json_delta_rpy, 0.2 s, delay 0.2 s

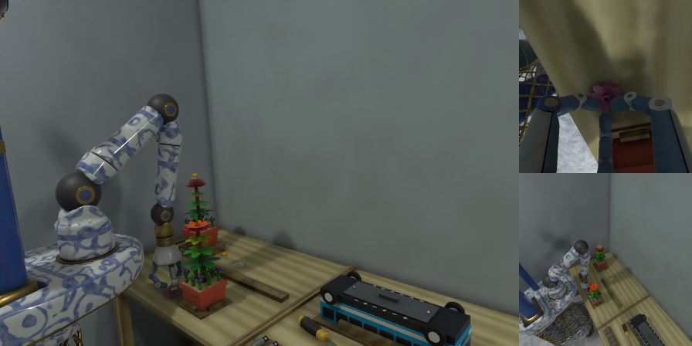R 291 -50 26, -1 0 -100, 53 -85 0, 18, tips 0 -17 133, 14 8 133, -15 8 132. Base. Camera -500 -929 599, 83 53 -18, 53 -85 -6

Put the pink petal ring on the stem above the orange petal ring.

{"arm": {"position": {"x": 0.1, "y": -0.2, "z": -6.7}, "thumb": {"thumb_x": 0.0, "thumb_y": 1.5, "thumb_z": 0.0}, "index": {"index_x": -1.0, "index_y": -0.4, "index_z": 0.0}, "middle": {"middle_x": 1.8, "middle_y": -1.0, "middle_z": 0.0}}}
